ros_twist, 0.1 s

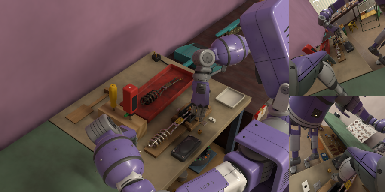R 402 -50 927, -1 0 -100, -57 82 1, 11, tips 16 29 124, 15 65 126, 7 43 74, -10 40 66. L 435 324 984, 1 0 -100, -23 97 0, 66, tips 15 8 124, 16 -102 125, 6 -43 74, -10 -40 66. Base. Camera -154 909 1926, 51 -57 -64, -74 -68 2

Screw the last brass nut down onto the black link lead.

right_twist: {linear: {x: -0.042, y: 0.031, z: -0.004}, angular: {x: 0.01, y: 0.00, z: 1.12}}
right_gripper: {position: 0.011}
right_thumb: {thumb_x: 0.000, thumb_y: 0.000, thumb_z: 0.000}
right_index: {index_x: 0.000, index_y: 0.000, index_z: 0.000}
right_middle: {middle_x: 0.000, middle_y: 0.000, middle_z: 0.000}
right_ring: {ring_x: 0.000, ring_y: 0.000, ring_z: 0.000}
left_twist: {linear: {x: 0.000, y: 0.000, z: 0.000}, angular: {x: 0.00, y: 0.00, z: 0.00}}
left_gripper: {position: 0.066}
left_thumb: {thumb_x: 0.000, thumb_y: 0.000, thumb_z: 0.000}
left_index: {index_x: 0.000, index_y: 0.000, index_z: 0.000}
left_middle: {middle_x: 0.000, middle_y: 0.000, middle_z: 0.000}
left_ring: {ring_x: 0.000, ring_y: 0.000, ring_z: 0.000}
cmd_vel: {linear: {x: 0.000, y: 0.000}, angular: {z: 0.00}}
